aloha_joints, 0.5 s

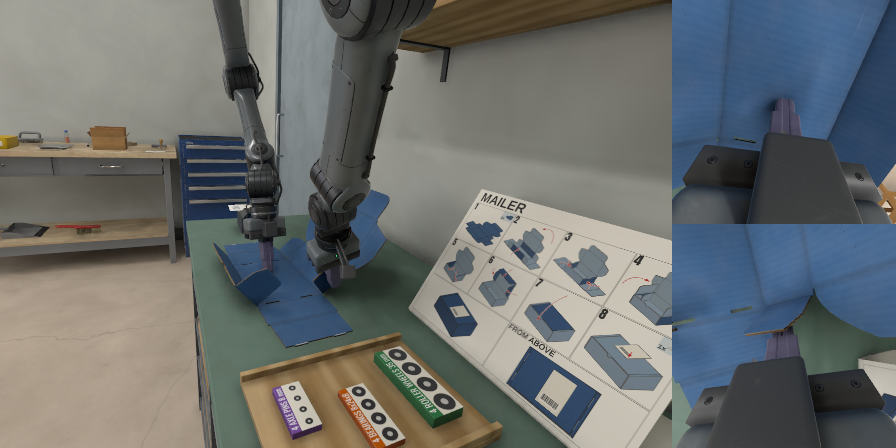R joints 26 38 -103 83 0 -19 5, 255 -120 58, 22 42 -88, 95 10 28, 0. L joints 13 27 -93 78 -10 -38 24, 142 71 18, 5 -21 -98, -98 -22 0, 0. Torso joints 758. Base. Camera 5 -790 395, 33 90 -29, 94 -33 6
[0.220, 0.478, -1.621, 1.368, -0.173, -0.658, 0.411, 0.00, 0.461, 0.668, -1.802, 1.447, 0.008, -0.324, 0.079, 0.00, 0.758, 0.000, 0.000, 0.000]

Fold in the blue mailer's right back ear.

[0.217, 0.461, -1.622, 1.331, -0.165, -0.638, 0.404, 0.00, 0.372, 0.641, -1.795, 1.448, 0.115, -0.383, 0.079, 0.05, 0.757, 0.000, 0.000, 0.000]
